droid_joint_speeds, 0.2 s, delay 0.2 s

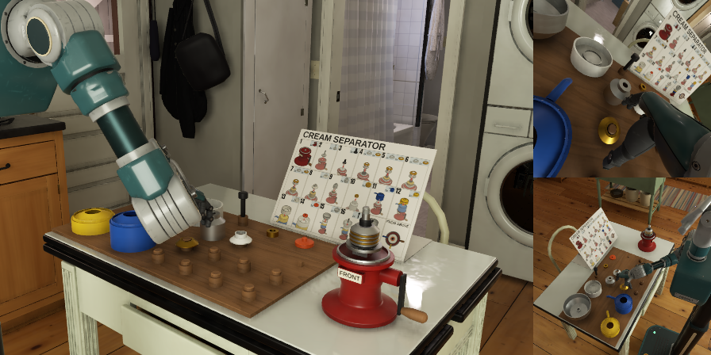R joints 8 32 -47 116 -7 -82 67, 418 -100 841, -1 -2 -100, 97 -25 -1, 96, tips 15 -12 123, 24 106 124, 6 106 125, -10 41 66, -21 39 59. Torso joints 815. Camera -517 -962 1329, 80 53 -27, 56 -83 2

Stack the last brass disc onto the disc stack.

[0.00, -0.01, -0.09, -0.21, -0.06, 0.19, 0.11, 0.28, 0.001, 0.033, 0.000, 0.000, -0.034, 0.000, 0.000, -0.037, 0.000, 0.000, 0.000, 0.000, 0.000, 0.000, 0.000, 0.001]
